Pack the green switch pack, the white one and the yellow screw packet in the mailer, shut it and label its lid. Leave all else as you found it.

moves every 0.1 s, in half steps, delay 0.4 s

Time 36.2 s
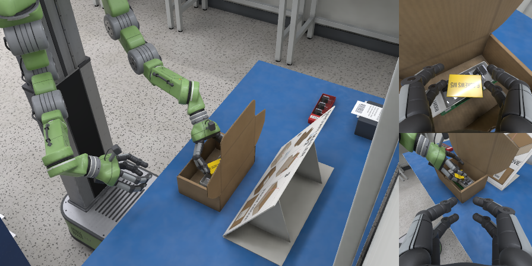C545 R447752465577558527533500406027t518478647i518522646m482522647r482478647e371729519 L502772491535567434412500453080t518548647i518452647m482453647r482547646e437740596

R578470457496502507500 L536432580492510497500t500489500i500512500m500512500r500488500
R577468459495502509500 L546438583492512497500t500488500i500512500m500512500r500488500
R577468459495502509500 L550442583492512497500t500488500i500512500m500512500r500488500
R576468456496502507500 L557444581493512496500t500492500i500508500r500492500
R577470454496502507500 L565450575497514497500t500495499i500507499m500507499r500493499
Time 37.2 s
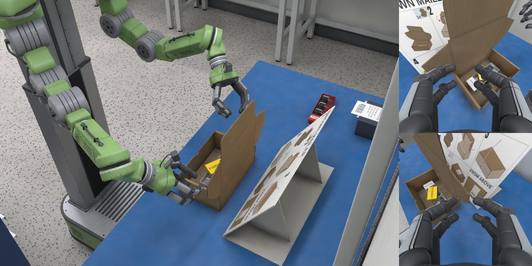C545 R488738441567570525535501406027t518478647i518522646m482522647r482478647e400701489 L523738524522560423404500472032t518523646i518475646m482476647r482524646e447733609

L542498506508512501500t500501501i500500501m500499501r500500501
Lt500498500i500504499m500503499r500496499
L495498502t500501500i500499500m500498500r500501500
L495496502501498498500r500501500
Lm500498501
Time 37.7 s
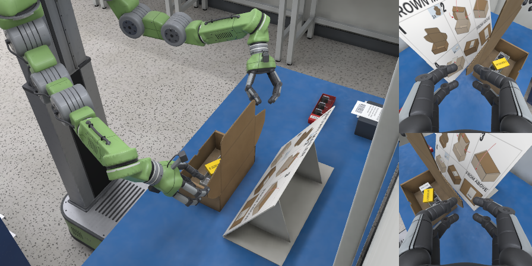C545 R488738441567570524534500406027t518478647i518522646m482522647r482478647e401701489 L543738528506569428400499491026t518521646i518479646m482480646r482521646e471714605

hold
hold
hold
L497498501
hold
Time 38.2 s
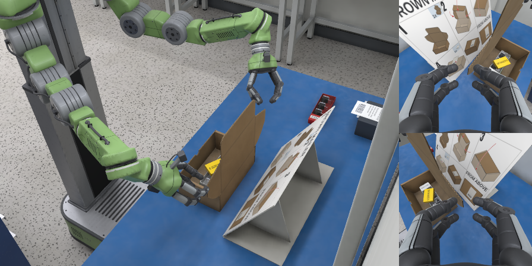C545 R488738441567570524534500406027t518478647i518522646m482522647r482478647e401701489 L543738528507569428401500490028t518522646i518478646m482478647r482522646e471715605

hold
hold
hold
R504510512 L493510496
R508520520 L487520487
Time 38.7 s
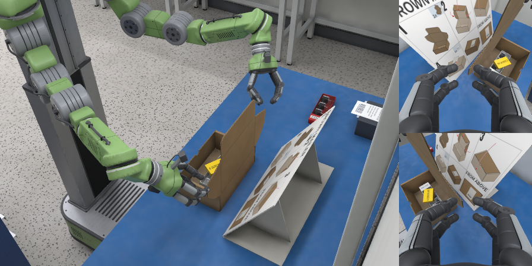C545 R488738441567570524534500406027t518478647i518522646m482522647r482478647e401701489 L543738528507569428401500490028t518522646i518478646m482478647r482522646e470715605

R509526522 L484526484
R510524520499498497500t500504500i500498500m500497500r500503500 L484526484t500498500i500502500m500503500r500498500
R509526522t500506500i500496500m500495500r500505500 L484526484t500496500i500504500m500505500r500496500
R509524522t500506500i500496500m500495500 L486522485m500505500
R506514515t500506500i500495500m500495500r500505500 L490514492t500496500i500504500m500505500r500496500
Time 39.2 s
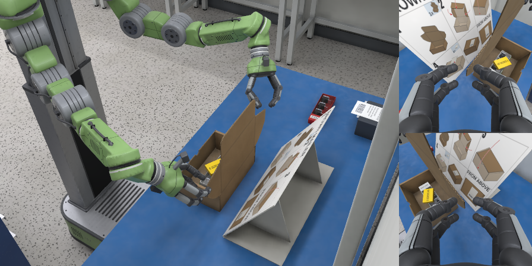C545 R490741443567570524534500406027t518478647i518522646m482522647r482478647e401703490 L541742525507569428401500490028t518522646i518478646m482478647r482522646e469717604

R502502507500500500500t500506500i500496500m500495500r500505500 Lt500496500i500504500m500505500r500496500
Rt500506500i500495500m500495500r500505500 Lt500496500i500504500m500505500r500496500
R497496503t500506500i500495500m500495500r500505500 L499496502t500496500i500504500m500505500r500496500
Rt500506500i500495500m500495500r500505500 Lt500496500i500504500m500505500r500496500
Rt500506499i500495500m500495500r500505500 Lt500496500i500504500m500505500r500496500
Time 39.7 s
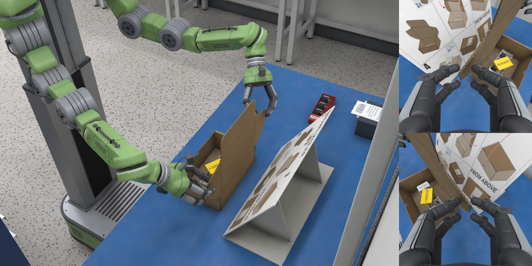C545 R492747447568569525534500406014t518486647i518516646m482516647r482484647e402707493 L539747522507569428401500490018t518517646i518483646m482484647r482517646e467719603

Rt500501499i500500499m500495500r500505500 Lt500496500i500504500m500505499r500496500
Rt500500499m500495500r500505500 Lt500496500i500504500m500506499r500496500
Rt500504498i500495498m500497498r500503498 Lt500496500i500505500m500505500r500496500
Rt500509497i500489497m500492496r500508496 Lt500501500i500499500r500496500
Rt500513495i500483494m500487493r500513493 Lr500495500
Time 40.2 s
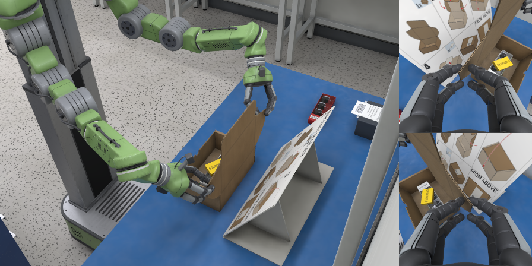C545 R492746447568569525535500406005t518491647i518513647m482508647r482492647e402707493 L539747522507569428401500490006t518510646i518488646m482492646r482511646e467719602

Rt500513494i500482492m500486492r500514492 Lt500497499i500505498m500503498r500497498
Rm500486493r500514493 L497498503t500492497i500512495m500509495r500491495
R497496503 Lt500489496i500517493m500515492r500486493
L497498503
Lt500490496
Lt500490495i500515493m500515492r500486493
